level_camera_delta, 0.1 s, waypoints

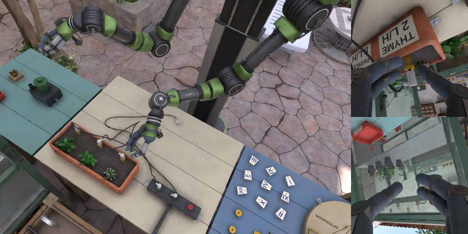R -430 664 710, -71 45 -54, 54 -15 -83, 20, tips 0 -19 145, 12 18 146, -12 18 146. L -57 886 394, -54 69 -48, 42 -28 -86, 22, tips 0 20 145, 12 -19 147, -12 -20 147. Base. Camera 1006, 12 83 55, 99 -14 0

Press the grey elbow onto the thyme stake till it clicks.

R500500500500500500501t500500499i500500501m500500500 L517483510508490507495t500495498i500503499m500505499
